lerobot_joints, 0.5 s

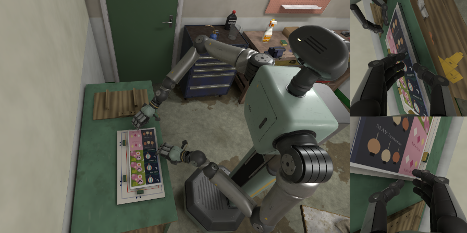R joints 79 53 -119 94 -4 -6 83, 643 -201 890, 57 48 -67, 51 43 75, 17, tips 0 -18 145, 23 17 147, 0 16 146, -23 16 147. L joints -2 19 -44 115 9 -47 13, 501 -22 894, 71 -41 -57, -50 28 -82, 17, tips 0 18 145, 23 -16 146, 0 -16 146, -23 -16 146. Torso joints 814. Base. Camera 534 471 1848, -10 -61 -78, -99 3 10
{"right_j1.pos": 79.2, "right_j2.pos": 53.0, "right_j3.pos": -119.3, "right_j4.pos": 94.2, "right_j5.pos": -3.9, "right_j6.pos": -5.8, "right_j7.pos": 83.0, "right_grip.pos": 13, "right_thumb_x.pos": 0.0, "right_thumb_y.pos": -18.4, "right_thumb_z.pos": 145.0, "right_index_x.pos": 23.0, "right_index_y.pos": 16.7, "right_index_z.pos": 146.7, "right_middle_x.pos": 0.0, "right_middle_y.pos": 16.2, "right_middle_z.pos": 146.4, "right_ring_x.pos": -23.0, "right_ring_y.pos": 16.3, "right_ring_z.pos": 146.9, "left_j1.pos": -1.9, "left_j2.pos": 19.4, "left_j3.pos": -44.4, "left_j4.pos": 115.3, "left_j5.pos": 9.0, "left_j6.pos": -47.1, "left_j7.pos": 13.1, "left_grip.pos": 13, "left_thumb_x.pos": 0.0, "left_thumb_y.pos": 18.1, "left_thumb_z.pos": 144.6, "left_index_x.pos": 23.0, "left_index_y.pos": -15.9, "left_index_z.pos": 146.3, "left_middle_x.pos": 0.0, "left_middle_y.pos": -16.3, "left_middle_z.pos": 146.2, "left_ring_x.pos": -23.0, "left_ring_y.pos": -15.8, "left_ring_z.pos": 146.3, "t1.pos": 813.8, "forward.pos": 0.0, "left.pos": 0.0, "turn_left.pos": 0.0}

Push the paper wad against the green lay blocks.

{"right_j1.pos": 78.4, "right_j2.pos": 51.3, "right_j3.pos": -118.7, "right_j4.pos": 93.5, "right_j5.pos": -3.8, "right_j6.pos": -6.8, "right_j7.pos": 83.4, "right_grip.pos": 14, "right_thumb_x.pos": 0.0, "right_thumb_y.pos": -18.0, "right_thumb_z.pos": 144.9, "right_index_x.pos": 23.0, "right_index_y.pos": 16.6, "right_index_z.pos": 146.7, "right_middle_x.pos": 0.0, "right_middle_y.pos": 15.9, "right_middle_z.pos": 146.5, "right_ring_x.pos": -23.0, "right_ring_y.pos": 16.2, "right_ring_z.pos": 146.9, "left_j1.pos": -0.7, "left_j2.pos": 19.8, "left_j3.pos": -41.7, "left_j4.pos": 113.0, "left_j5.pos": 4.0, "left_j6.pos": -45.7, "left_j7.pos": 16.6, "left_grip.pos": 13, "left_thumb_x.pos": 0.0, "left_thumb_y.pos": 18.7, "left_thumb_z.pos": 144.4, "left_index_x.pos": 23.0, "left_index_y.pos": -15.4, "left_index_z.pos": 146.3, "left_middle_x.pos": 0.0, "left_middle_y.pos": -17.0, "left_middle_z.pos": 146.2, "left_ring_x.pos": -23.0, "left_ring_y.pos": -15.3, "left_ring_z.pos": 146.3, "t1.pos": 813.8, "forward.pos": 0.1, "left.pos": 0.0, "turn_left.pos": 0.0}
